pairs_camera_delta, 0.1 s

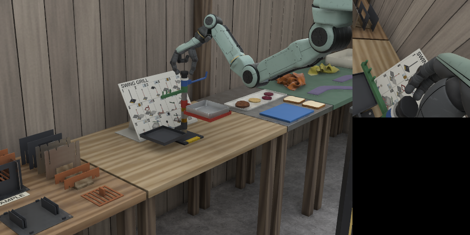R 38 -219 2284, -3 94 34, -99 -8 14, 45, tips 19 24 148, 31 88 150, 8 88 150, -13 48 79. Base. Camera 887, 0 -94 -33

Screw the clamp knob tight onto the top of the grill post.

position x=+0 y=+1 z=+0 rotation rx=-0.5 ry=-16.1 rz=-5.1 grip=-1 thumb thumb_x=+0 thumb_y=-1 thumb_z=+0 index index_x=+0 index_y=+1 index_z=+0 middle middle_x=+0 middle_y=+0 middle_z=+0 ring ring_x=+0 ring_y=+0 ring_z=+0 | base forward=+0 left=+0 turn_left=+0.0
